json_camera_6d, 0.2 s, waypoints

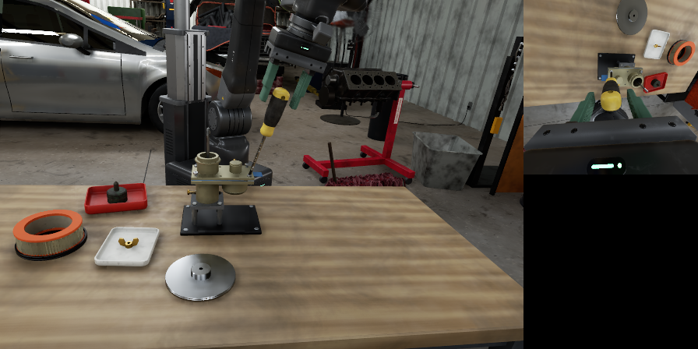R 36 -150 709, -33 83 45, -91 -16 -38, 56. Base. Camera 439, 7 -92 -39
{"arm": {"position": [0.036, -0.150, 0.709], "rotation": [0.248, 0.538, -0.805, -0.910, -0.155, -0.385], "gripper": 0.056}, "base": [0.000, 0.000, 0.000]}

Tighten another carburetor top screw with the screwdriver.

{"arm": {"position": [0.035, -0.151, 0.710], "rotation": [0.248, 0.538, -0.805, -0.910, -0.156, -0.384], "gripper": 0.056}, "base": [0.000, 0.000, 0.000]}
